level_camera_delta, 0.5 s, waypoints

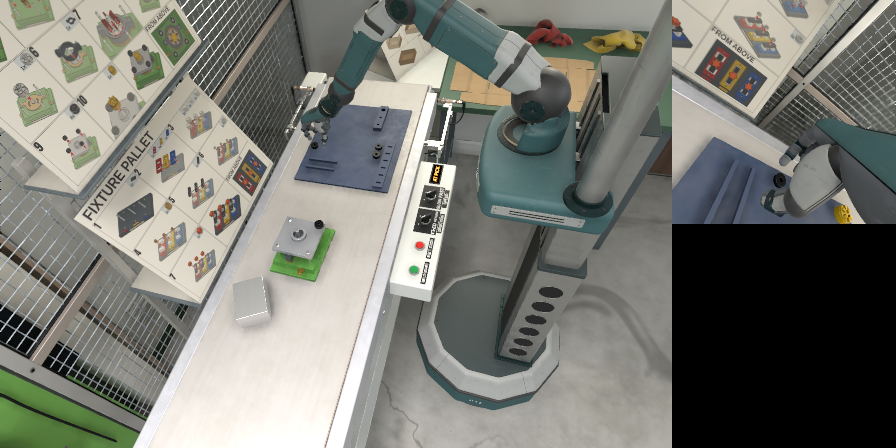R -183 971 1086, 0 100 0, -85 0 53, 23, tips 15 20 125, 15 73 125, 7 43 74. Base. Camera 1077, -10 79 60, 99 12 0

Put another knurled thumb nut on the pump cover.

R488544578500510500499t500500500i500500500m500500500 B500500500
